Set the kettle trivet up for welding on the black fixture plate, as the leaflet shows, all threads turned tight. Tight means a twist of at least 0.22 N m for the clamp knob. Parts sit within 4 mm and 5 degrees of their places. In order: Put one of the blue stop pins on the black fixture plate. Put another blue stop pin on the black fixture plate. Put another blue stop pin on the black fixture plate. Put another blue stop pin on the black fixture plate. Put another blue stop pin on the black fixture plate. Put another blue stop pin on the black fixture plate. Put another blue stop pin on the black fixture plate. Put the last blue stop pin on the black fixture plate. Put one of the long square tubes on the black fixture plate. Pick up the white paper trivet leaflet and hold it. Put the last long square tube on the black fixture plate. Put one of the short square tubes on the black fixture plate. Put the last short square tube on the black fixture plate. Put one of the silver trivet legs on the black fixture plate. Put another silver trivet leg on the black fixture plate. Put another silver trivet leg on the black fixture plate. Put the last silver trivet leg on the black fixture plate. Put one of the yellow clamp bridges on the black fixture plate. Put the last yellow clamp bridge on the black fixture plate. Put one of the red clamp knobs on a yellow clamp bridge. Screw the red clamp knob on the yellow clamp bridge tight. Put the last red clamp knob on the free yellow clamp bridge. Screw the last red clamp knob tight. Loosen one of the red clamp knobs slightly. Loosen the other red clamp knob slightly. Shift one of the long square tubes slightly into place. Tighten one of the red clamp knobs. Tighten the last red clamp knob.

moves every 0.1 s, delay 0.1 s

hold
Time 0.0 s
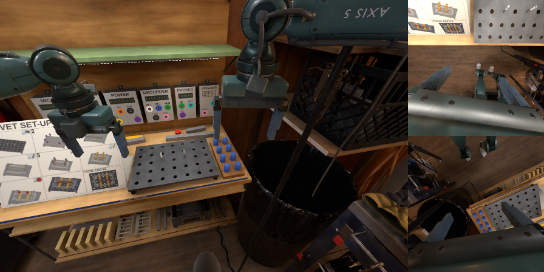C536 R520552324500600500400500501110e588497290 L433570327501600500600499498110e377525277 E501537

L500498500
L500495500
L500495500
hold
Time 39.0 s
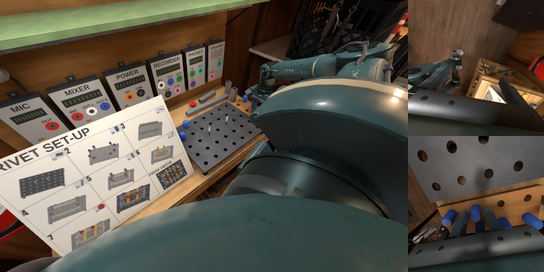C548 R562626401501600500437500578037e583538337 L402586214500600500430500571110e401525138 E451548

hold
hold
hold
hold
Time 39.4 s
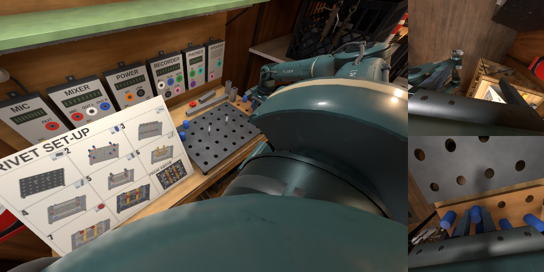C548 R562626401500600500437500578024e583538337 L402586214500600500430500571110e401525138 E451548

hold
R500499500
R500494500
R500488500
R500482500
R498479498
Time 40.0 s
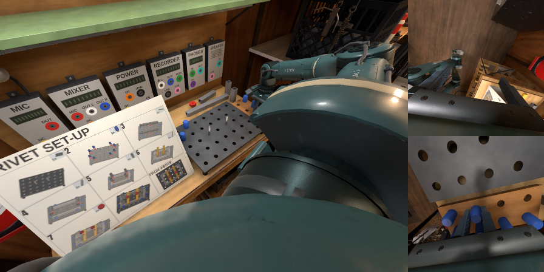C548 R562624401500600500437500578024e584538336 L402586213500600500430500571110e401525138 E451548

R490480491
R479484483
R469488474500500499500
R462490468
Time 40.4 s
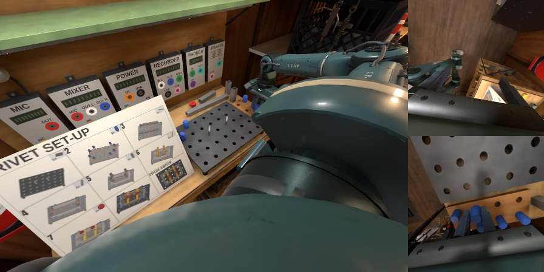C548 R557616397500600500437500578024e588537332 L402586213500600500430500571110e401525138 E451548

R457492464500500500500e505502493
R455495461e502504497
R453497460
R452498460
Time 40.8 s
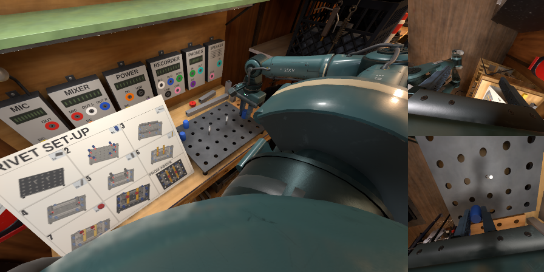C548 R539612382501600501437500578024e590537329 L402586213500600500430500571110e401524139 E451548

R452500459
R452502459
R452504460500500501500
R453505461
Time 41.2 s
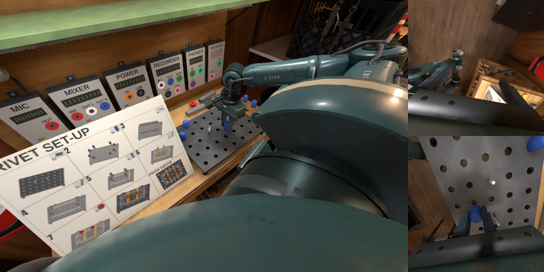C548 R515613361501600501437500578024e582537337 L402586214500600500430500571110e401524139 E451548

R456506462
R460507466
R467507472
R474506478e473500515
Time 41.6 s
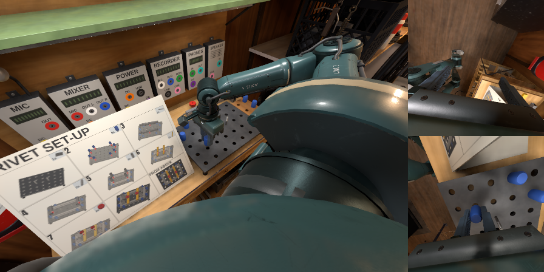C548 R497616346500600501437499578024e567539347 L402586213500600500430500571110e401524139 E451548

R486503488
hold
R500500500
hold
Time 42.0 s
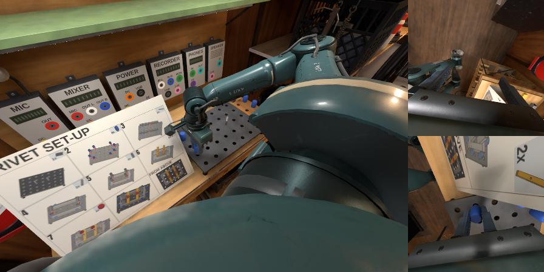C548 R491617341500600501437499578024e563538349 L402586214500600500430500571110e401524138 E451548

hold
hold
R500503500
R500507499499500500500
R500510499
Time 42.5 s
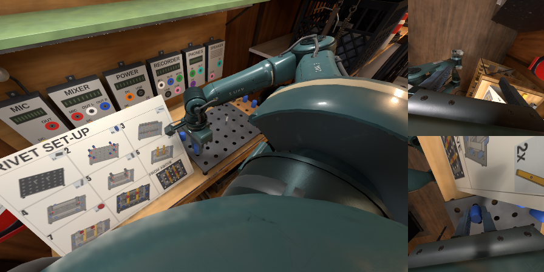C548 R491618341500600501437499578024e562539349 L402586214500600500430500571110e401525138 E451548

R501511500
R500509500
R500504500
R500501500
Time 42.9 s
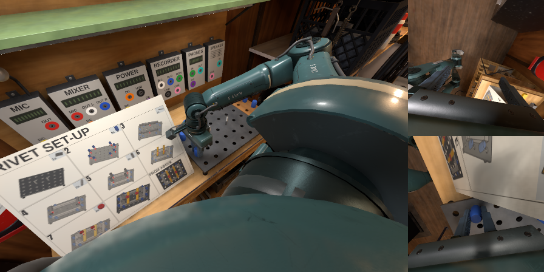C548 R491622341500600500437500578024e562540350 L402586214500600500430500571110e401525138 E451548

hold
hold
R500501500500500500513
hold
hold
